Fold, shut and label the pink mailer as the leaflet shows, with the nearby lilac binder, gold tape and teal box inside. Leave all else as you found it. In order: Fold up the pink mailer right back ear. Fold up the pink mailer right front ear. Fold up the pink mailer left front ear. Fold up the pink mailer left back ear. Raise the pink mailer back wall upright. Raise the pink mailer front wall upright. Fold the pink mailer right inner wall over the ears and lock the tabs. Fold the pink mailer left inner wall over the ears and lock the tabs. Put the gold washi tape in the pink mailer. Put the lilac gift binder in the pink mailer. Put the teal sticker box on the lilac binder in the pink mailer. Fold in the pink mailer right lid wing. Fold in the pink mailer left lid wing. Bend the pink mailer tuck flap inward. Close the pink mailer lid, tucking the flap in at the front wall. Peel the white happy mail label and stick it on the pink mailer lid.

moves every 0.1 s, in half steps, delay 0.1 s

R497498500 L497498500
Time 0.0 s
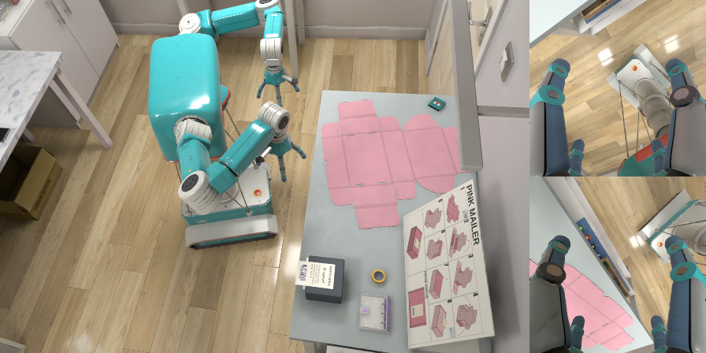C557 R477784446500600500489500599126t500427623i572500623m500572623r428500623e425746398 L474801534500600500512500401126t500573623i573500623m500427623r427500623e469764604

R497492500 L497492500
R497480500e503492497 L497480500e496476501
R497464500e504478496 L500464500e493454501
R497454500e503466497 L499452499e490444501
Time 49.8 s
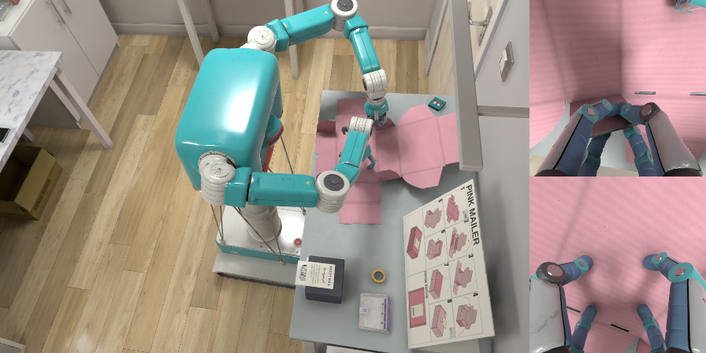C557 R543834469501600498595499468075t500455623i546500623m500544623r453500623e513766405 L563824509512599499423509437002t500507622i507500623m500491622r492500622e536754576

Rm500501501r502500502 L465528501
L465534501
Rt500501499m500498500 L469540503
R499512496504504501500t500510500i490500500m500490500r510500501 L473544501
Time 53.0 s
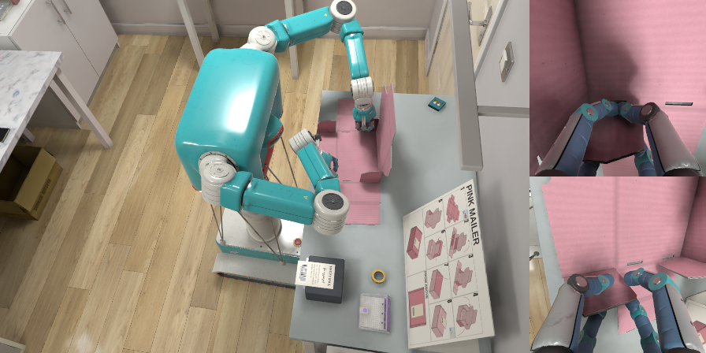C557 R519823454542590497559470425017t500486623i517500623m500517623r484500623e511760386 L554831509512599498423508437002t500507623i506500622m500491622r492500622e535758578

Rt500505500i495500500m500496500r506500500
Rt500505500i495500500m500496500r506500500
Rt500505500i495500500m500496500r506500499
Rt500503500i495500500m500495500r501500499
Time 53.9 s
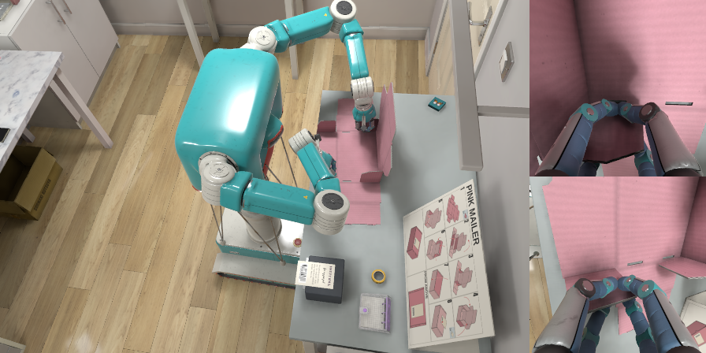C557 R519823454542590497559470425007t500491623i508500624m500512624r488500624e511760386 L554831509512599498423508437002t500507623i506500622m500491622r492500622e535758578

R524492499503500537500t500520487i474500478m500472480r528500480
R525492500504500538500t500520486i473500478m500473480r527500480
R527494502503500540500t500519487i474500479m500474481
R527496502503500540500
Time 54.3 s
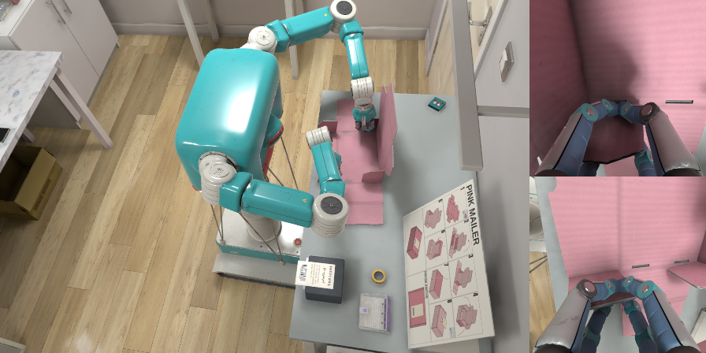C557 R522823453520598498564486424002t500494623i507500623m500509622r491500623e510759383 L554832509512599498423508437002t500507623i506500622m500491622r492500622e535758578

R528500503503500525500
R531506503501500510500
R533508504
R534514503
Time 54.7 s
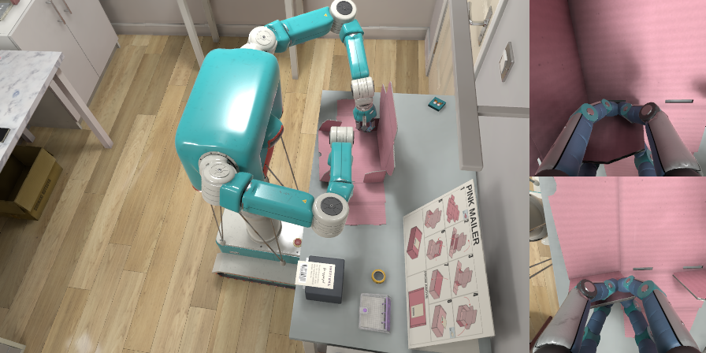C557 R527823453500600499565500424001t500493623i507500623m500508622r491500623e510759384 L554832510512599499423509437002t500507623i506500622m500491622r493500622e535758578

R534522503m500476482
R534528503m500475481
R528534503
R524540504
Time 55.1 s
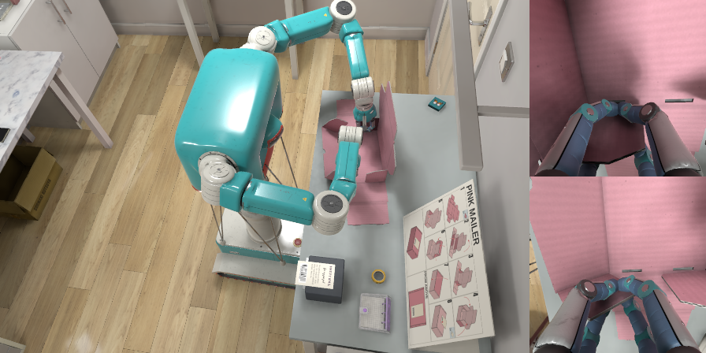C557 R533824453499600499566500425000t500494622i507500623m500507622r490500623e511760386 L554832510512599499423509437002t500507623i506500622m500491622r493500622e535758578

R520544503503502508500 L501508493499504496500
R514544503504502524500 L509506486497506480500
R510536501503502523500 L516504482494508472500
R510520496501504510500 L516500482494508469500
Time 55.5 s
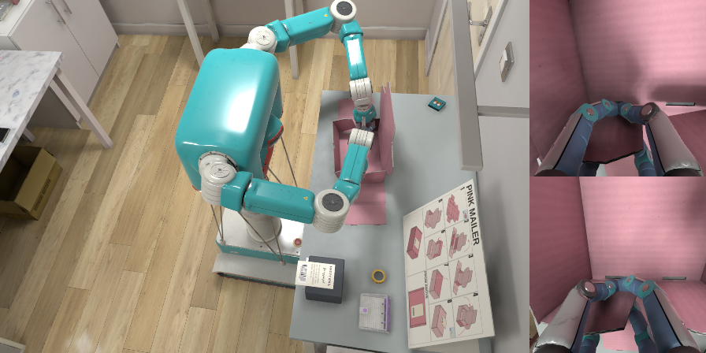C557 R538829453491600500565506424000t500494622i507500623m500507622r490500622e511764389 L555832509519598498423514438002t500507623i506500622m500491622r493500622e535758578

R511512492501508501500 L514500483494506469500
R516508487500512497500 L510502484496504467500
R517506486500512497500 L506504489494504466500
R514506489500508497500 L500506494494504466500
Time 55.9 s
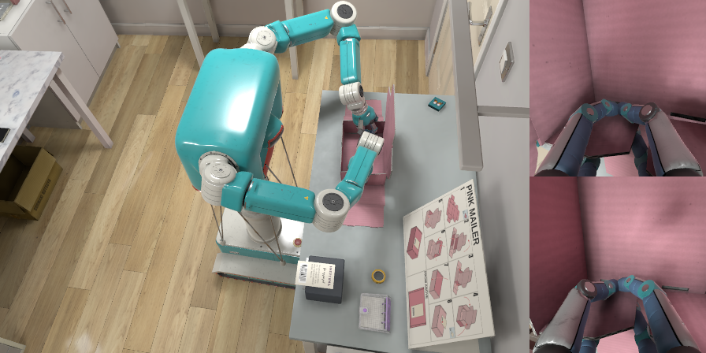C557 R540831452485599502561511421000t500494622i507500623m500507622r490500622e511765390 L559832506541591494426530440002t500507623i506500622m500491622r493500622e535761577

R509506494 L496508496494502466500e496528499
L494510497494502466500
R504506499500502497500 L496510496494502477500m500527479
L496512496496502487500
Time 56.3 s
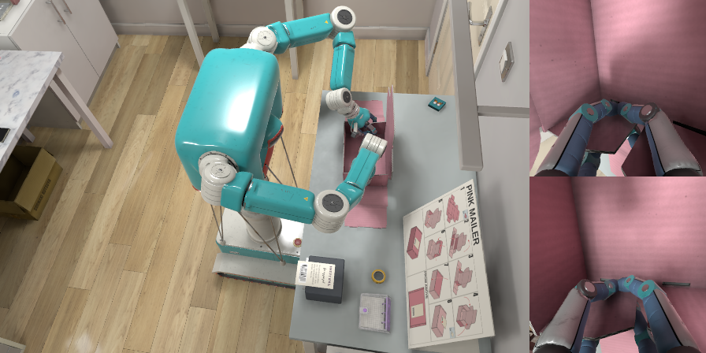C557 R541831450485599502558511420000t500494622i507500623m500507622r491500622e511765389 L560832506562578491435545439002t500507622i507500623m500491623r492500622e534766578

hold
L497514497
Rt500517488i475500481m500477483r524500483 Lt500481487i472500478r527500479
Rt500508496i488500493m500489494r512500494 Lt500473476i463500462m500537463r536500463
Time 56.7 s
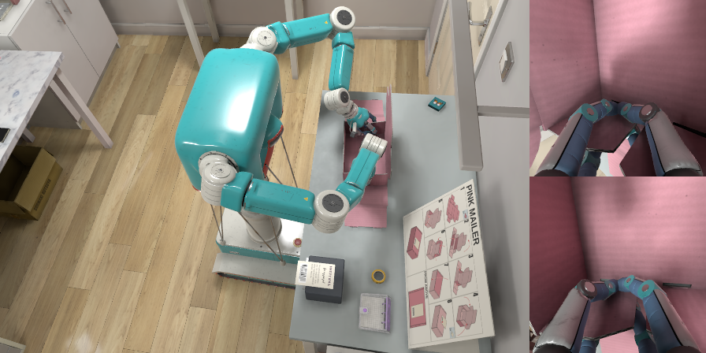C557 R541831450485599503558511419000t500494622i507500623m500507622r490500622e511765389 L560832505563577490435544438002t500507623i507500623m500491623r492500622e533766578

Rt500499500i501500500m500501500r499500500 Lt500470473i461500456m500539457r539500457
Rt500498500i502500500m500502500r498500500 Lt500470472i461500455m500539456
Rt500497500i503500500m500503500r497500500 Lr539500456
Rt500497500i503500500m500504500r497500500 Lt500471473
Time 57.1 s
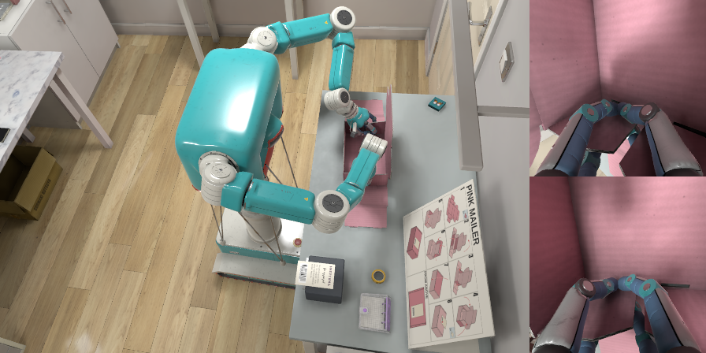C557 R542832450485599503558511419005t500491623i510500623m500510622r488500623e511765389 L560832505563577490435544438001t500506622i506500622m500491623r492500622e533766578

Rt500490500i511500500m500510500r491500500
Rt500482500i521500499m500521500r482500500
Rt500479500i522500499m500528499r480500500
Ri516500500m500523500r486500500
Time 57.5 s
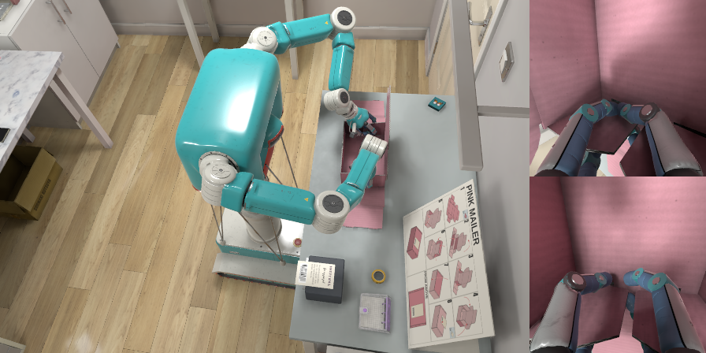C557 R542832450486599503558510419039t500475623i526500623m500527622r473500623e511766389 L560832505563577489435545439001t500506622i506500622m500492622r492500622e533766578

Rt500492500i508500500m500509500
Rm500499501
hold
hold
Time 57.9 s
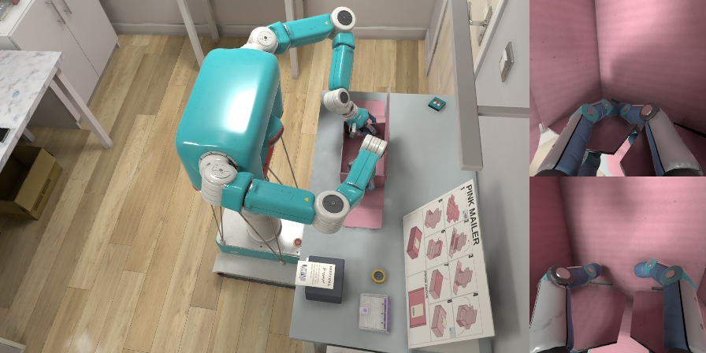C557 R542832450486599502558510419056t500467623i534500623m500536623r467500623e511766389 L560832505563577489435545439001t500506622i506500622m500492622r492500622e533766578

R499496501
R499478501
R500454500
R500430494503500497500
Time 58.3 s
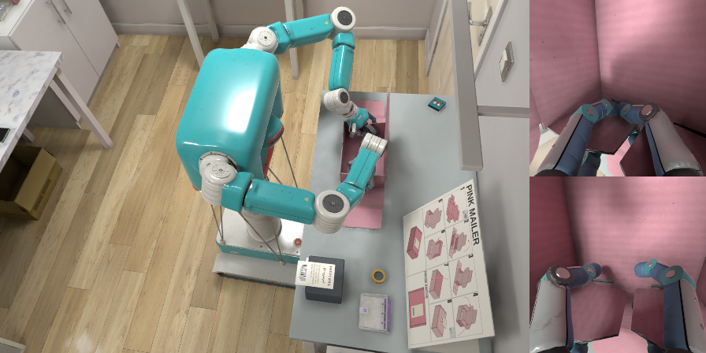C557 R542828450486599503558510419054t500467623i534500623m500534623r466500623e511763388 L560832505563577489435545439001t500506622i506500622m500492622r492500622e533766578

R500414486507500496500
R503416469514500492500
R504428451524498487500
R506442438531498486500 L499514504494500491500
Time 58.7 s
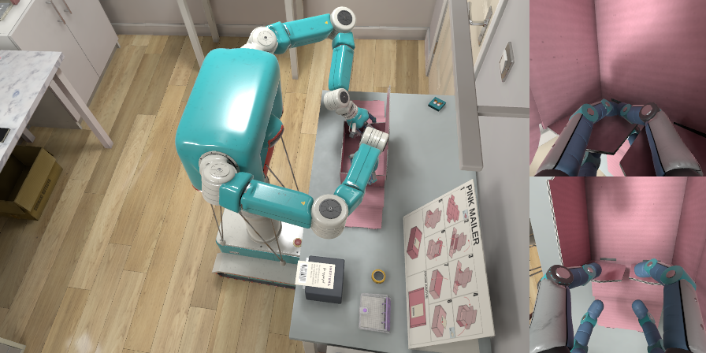C557 R543813446491599510559514420054t500467623i534500623m500534623r466500623e510757381 L560832505563577489434545439001t500506622i506500622m500492622r492500622e533766578

R506452432535498485500 L500514506487502493500
R505464431535498485500 L500514508483502494500
R503474424535500487500 L500512508482504493500
R502490419538500490500 L496514499480506494500e459556544
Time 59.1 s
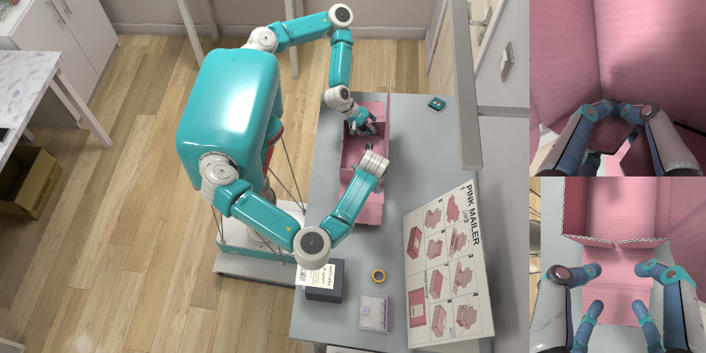C557 R544804431502593535562526426054t500467623i534500623m500534623r466500623e498757360 L560832505561577481432538437001t500506622i506500622m500492622r492500622e532766582

R500504418538500493500 L497512503480504494500e429604556
R498516415538500496500 L501512513480502494500e425596552
R498522412538500496500 L503512514482502493500e442556541
R498532412537502494500 L503510508482502493500e457532531
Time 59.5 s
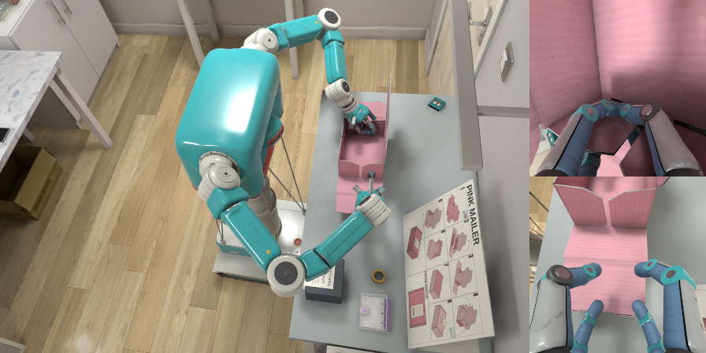C557 R543805414506579561564543436054t500467623i534500623m500534623r466500623e481764344 L560832506559575468429528436001t500506622i506500622m500492622r492500622e521777592

R499538422535500496500 L501510507480502494500e463524525
R499546448524500499500 L503510506484502496500e472520520
R500550480510500499500 L501510504492500494500e482520507
R501536499 L501508501
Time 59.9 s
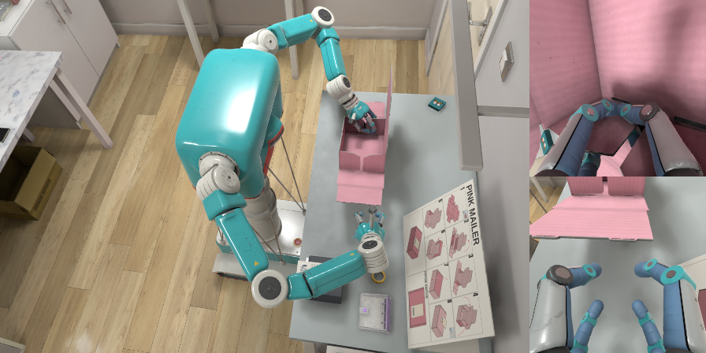C557 R543815400509564576565554447054t500467623i534500623m500534623r466500623e469775340 L560833506557571459427521435001t500506622i506500622m500492622r492500622e515779598

R499516501
hold
R499498501500500500500
hold
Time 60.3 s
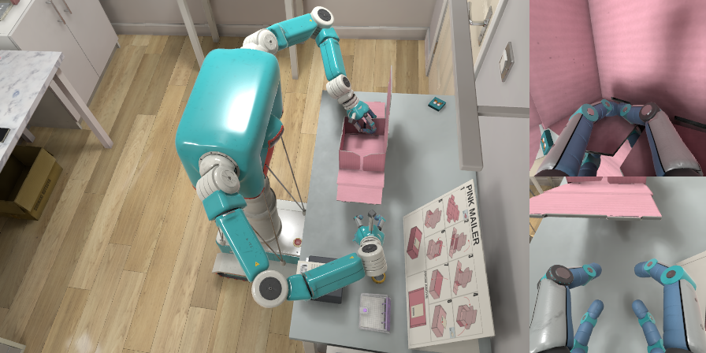C557 R543818400509564576565554447054t500467623i534500623m500534623r466500623e468776340 L560832506557571459427521435001t500506622i506500622m500492622r492500622e515779598

R500484506
R500464514
R501460524
R503470534
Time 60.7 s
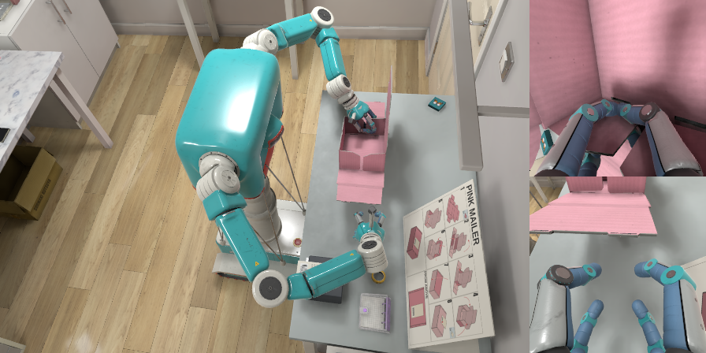C557 R543813402509564576565554447054t500467623i534500623m500534623r466500623e469775340 L560832506557571458427521435001t500506622i506500622m500492622r492500622e515779598

R504486541
R503500542
R501510533 L500508497507494493500
R501514516 L500508494520490489500
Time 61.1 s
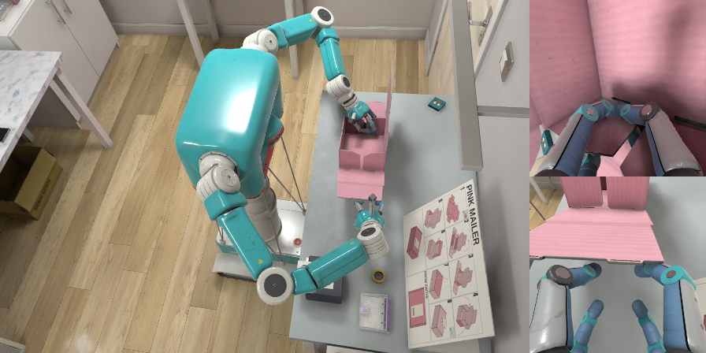C557 R544812411509564576565554447054t500467623i534500623m500534623r466500623e473775342 L560833506558572461427522435001t500506622i506500622m500492622r493500622e516780597

R501516507 L500508492527490487500
R499518510 L500508494530488490500
R500522517 L500510494530488490500
R501524524t500497500i502500501m500502500r498500500 L500512494530488490500
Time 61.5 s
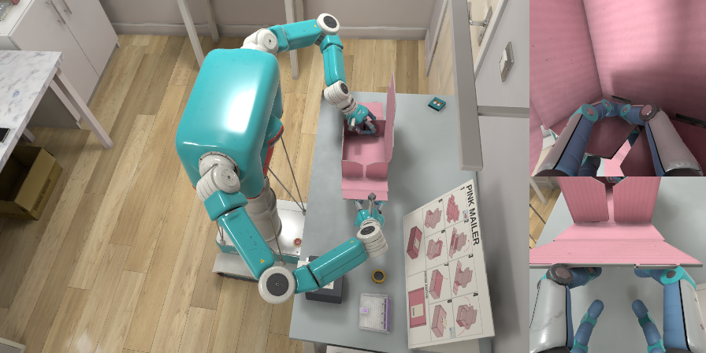C557 R544816413509564576565554447054t500467623i534500623m500534623r466500623e473777343 L559832505562575476432536437001t500506621i506500622m500492622r493500622e520782591

R501512524t500490500i509500500m500508500r492500500 L501512496523490492500
R503498520497500500500t500488500i508500500 L501514499511492492500
R501486516t500491500i507500500
R501484516497500500500t500498500i505500500
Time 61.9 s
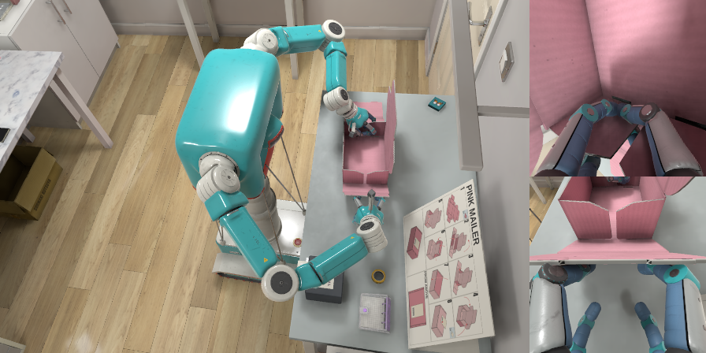C557 R545818417509565576565554446070t500457623i539500623m500540623r460500623e475779345 L559832505563577488434544439001t500506621i506500622m500492622r493500622e525784583

R500486514497500500500t500501500i505500500
R501486516497500500500t500499500i506500500m500503500r497500500 L501512501
R501482521494500500500t500497500i508500500m500505500r495500500
R503478528493500501500t500499500i506500500m500503500r497500500
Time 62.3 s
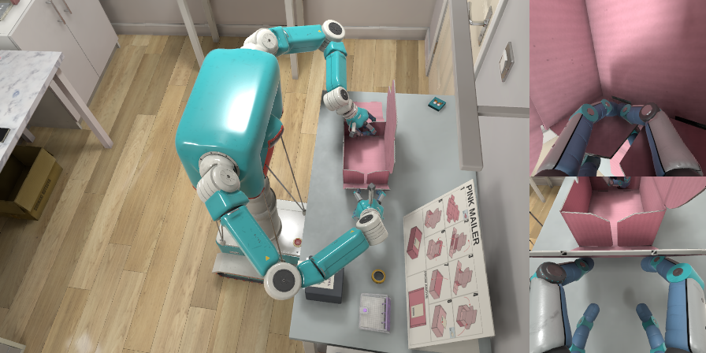C557 R545815421509567574565553445073t500456623i544500623m500543623r458500623e477777345 L559832505563577488434544439001t500506621i506500622m500492622r493500622e525784583

R503476537490500501500t500494500i509500499m500506500r494500500
R504478541487500501500t500496500i506500499m500502500r498500500
R504478544487500501500t500490500i511500499m500507500r493500500
R503480545484498501500t500491500m500505500
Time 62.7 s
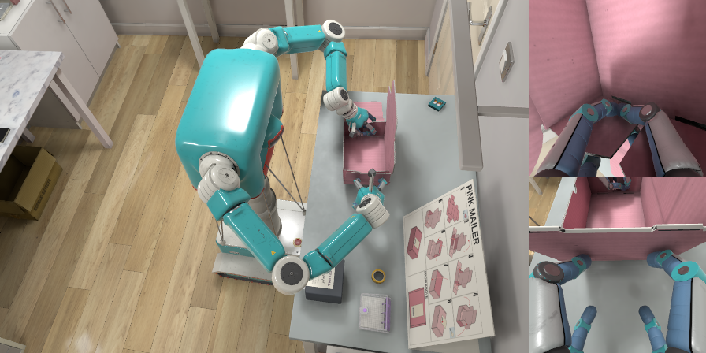C557 R546811428508572568564549441081t500452623i551500623m500547623r453500623e482773348 L559832505563577488434544439001t500506621i506500622m500492622r493500622e525784583

R504484544483498503500t500492500i507500500
R504486544483500503500t500497500
R501492530487500501500t500501500i502500500
R500494514t500503500i500500501
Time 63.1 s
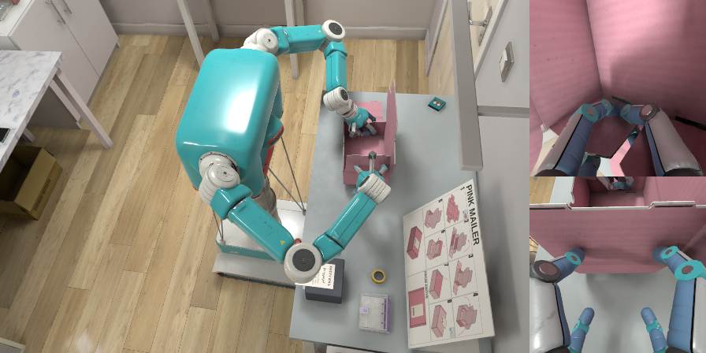C557 R547808438506581559564542435093t500445623i557500623m500552623r448500623e492767355 L559832505563577488434544439001t500506621i506500622m500492622r493500622e525784583

Ri499500500
Rt500502500i498500500
Ri497500500
Ri497500500
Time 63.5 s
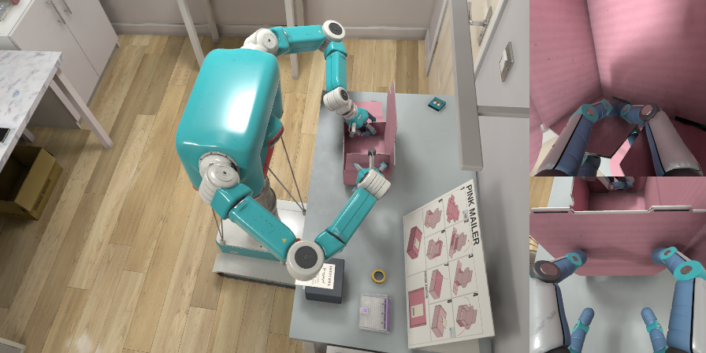C557 R547808438506581558564542435091t500447623i556500623m500552623r448500623e493767355 L559832505563577488434544439001t500506621i506500622m500492622r493500622e525784583

Lt500472475i461500454m500539456r539499457
R497500500i497500500
hold
hold
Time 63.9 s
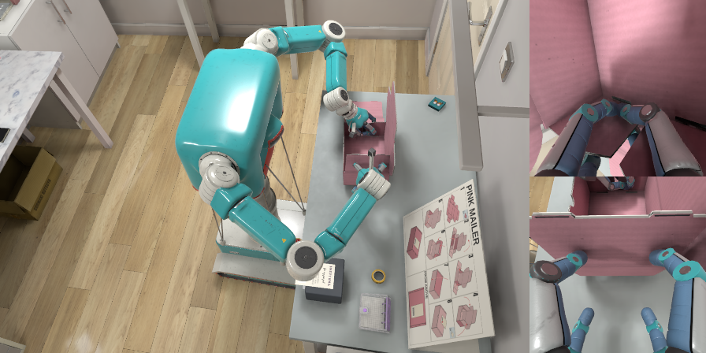C557 R547808438506581559564542435090t500448623i553500623m500552623r448500623e492767355 L559832505563577488434544439001t500506621i506500622m500492622r493500622e525784583

R501502516
R501508533500498500500
R503518548
R503530554i498500500m500499500r501500500
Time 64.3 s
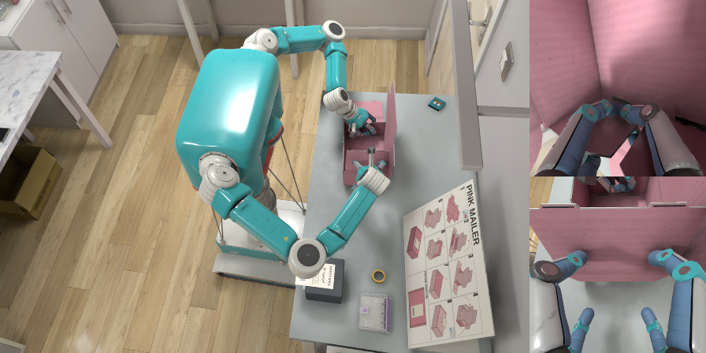C557 R547809442506581559564542436090t500448623i552500623m500552623r448500623e494768357 L559832505563577488434544439001t500506621i506500622m500492622r493500622e525784583

R508536548489498500500t500504500i492500500m500493500r508500500
R514534534477500503500t500509500i486500500m500486500r515500500
R513526521469500503500t500512500i483500500m500482499r518500499
R507520513463498503500t500501500i502500501m500501500r499500500
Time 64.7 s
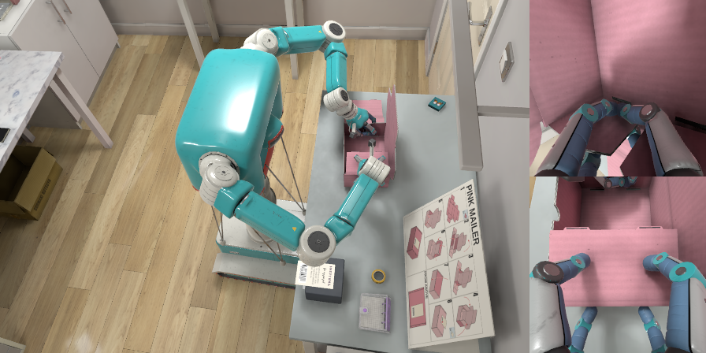C557 R550816450505587550564535432076t500454623i543500622m500544623r456500623e500769366 L559832505563577489435544439001t500506622i506500623m500492622r492500622e525784582

R506516511460500500500r496500500
R506518511462500498500t500499500i500500501m500499500r500500501 L501510501499500490500
R507520507462502496500t500506499i491500499m500491499r508500499
R508520503463502491500t500510499i486500499m500486499r514500499 L501510501
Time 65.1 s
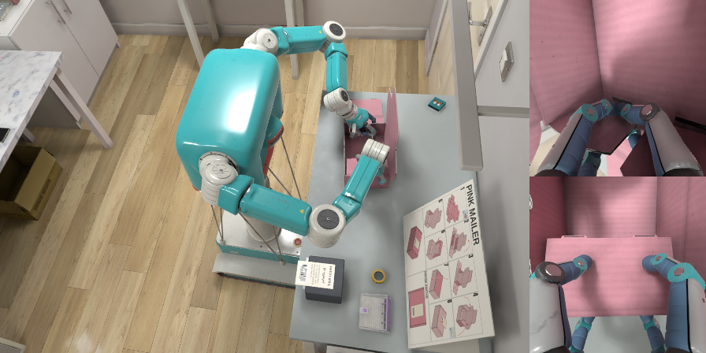C557 R551820451505597524564515424076t500455623i543500623m500544623r455500623e507763377 L559832505563577490435545439001t500506622i506500623m500492622r492500622e525784582

R511518500470502487500t500509499i487500498m500487498r514500498
R511516500477502486500t500507499i489500498m500489498r512500498
R511516500483502486500
R511514500485502484500
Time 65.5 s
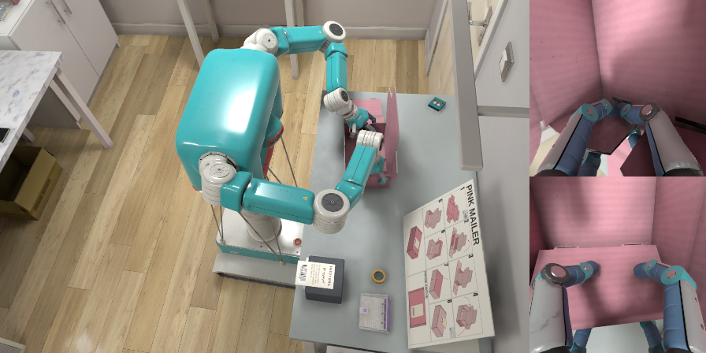C557 R554824450516599501562491422056t500464622i531500622m500534621r464500622e511758387 L559832505563577491435545439001t500506622i506500623m500492622r492500622e525784582

R510514499487502484500t500504500i494500499m500492499r510500499
R508512497492502486500
R508510497494500486500t500503499
R507510499497500486500r505500499
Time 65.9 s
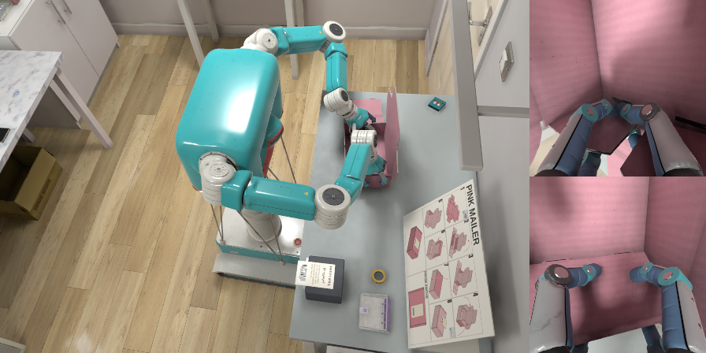C557 R556826449525597493560479423048t500467622i527500621m500529621r469500622e512758389 L559832505563577491435545438001t500506622i506500623m500492622r492500622e525784582

R506508497499500487500
R504508496501500490500t500509499i490500498m500489498r511500498
R504508496501500490500m500490498r511500498
R503508494499500490500t500508499m500491498
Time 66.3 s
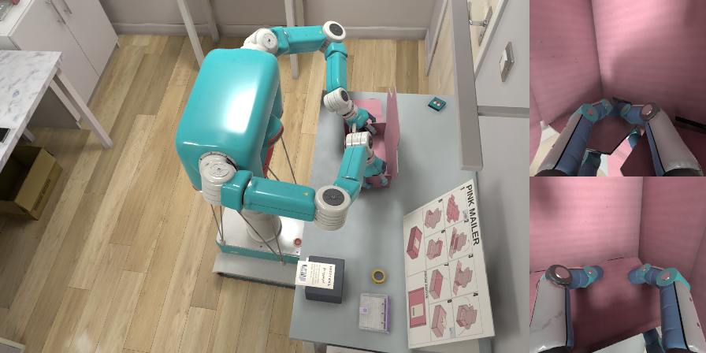C557 R557828448534594492558473423039t500472621i523500620m500525620r474500621e512759388 L559832505563577491435545438001t500506622i506500623m500492622r492500622e525784582

R500506494493498487500i492500498m500492498r508500498
R499504493486496486500e504488513
R499506490482496484500m501492498
R499506487479496482500i494500498m501491497
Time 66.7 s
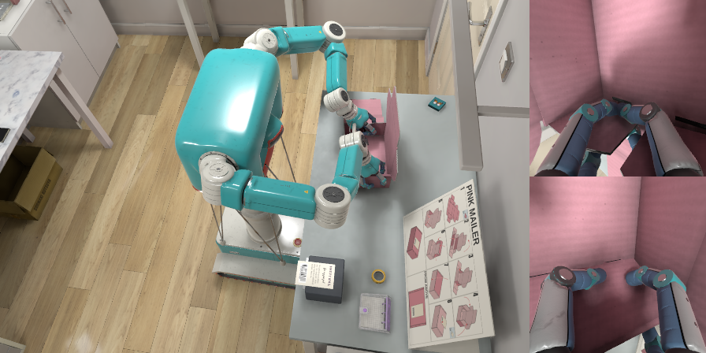C557 R557828448543589487556462426038t500474621i521500621m500525622r475500621e512757389 L559832505563577491435545439001t500506622i506500623m500492622r492500622e525784582

R497506486479496482500r508500497
R499508484479496482500
R499506487483496489500
R500506489
